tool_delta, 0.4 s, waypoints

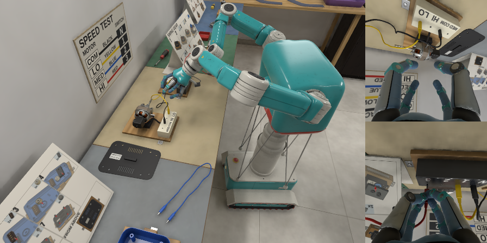R 17 739 1145, -71 68 20, -64 -49 -59, 2, tips 0 -2 121, 7 0 123, 0 13 121, -11 0 121. L -73 619 802, -68 72 -14, 63 48 -61, 47, tips 0 30 123, 30 0 123, 0 -31 123, -30 0 123. Base. Camera 823, -1 71 70, 100 1 0

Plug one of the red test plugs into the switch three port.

R503498501500500500498t500512491i476500482m501479487r520501487 L500500500500500500499i500500500m500500501r500500500 B500500500
